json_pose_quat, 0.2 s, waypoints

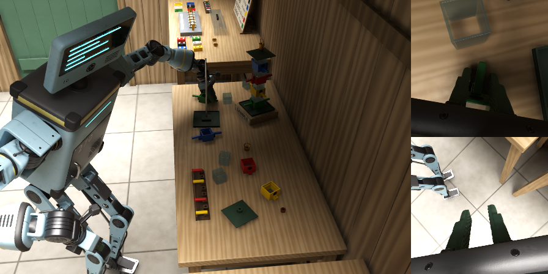R 351 -393 975, 5 44 -90, 99 -14 -1, 27. L 334 795 785, 41 -3 -91, -6 -100 0, 27. Base. Camera 928 -985 1968, -27 74 -61, 94 33 -1
{"right": {"position": [0.351, -0.393, 0.975], "rotation": [0.153, -0.734, -0.640, -0.169], "gripper": 0.027}, "left": {"position": [0.334, 0.795, 0.785], "rotation": [0.008, 0.977, -0.031, 0.213], "gripper": 0.027}, "base": [0.000, 0.000, 0.000]}

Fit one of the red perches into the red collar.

{"right": {"position": [0.351, -0.394, 0.975]}, "left": {"position": [0.332, 0.794, 0.790]}}
